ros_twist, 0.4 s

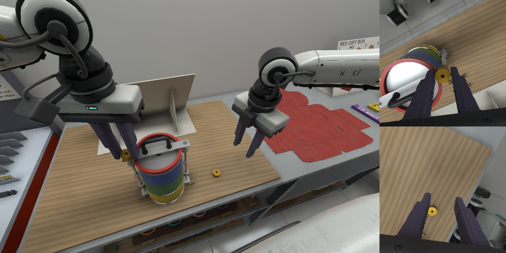R 366 -296 140, 0 0 -100, -98 -19 0, 44. L 398 34 233, 0 -1 -100, 38 92 0, 30. Base. Head -21 45. Camera 146 -29 533, 66 -25 -71, -36 -93 0

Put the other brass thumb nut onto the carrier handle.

right_twist: {linear: {x: 0.001, y: 0.016, z: -0.013}, angular: {x: 0.00, y: 0.00, z: 0.00}}
right_gripper: {position: 0.046}
left_twist: {linear: {x: -0.001, y: 0.000, z: 0.021}, angular: {x: 0.00, y: 0.00, z: 0.00}}
left_gripper: {position: 0.042}
cmd_vel: {linear: {x: 0.000, y: 0.000}, angular: {z: 0.000}}
head: {pan: 0.00, tilt: 0.00}
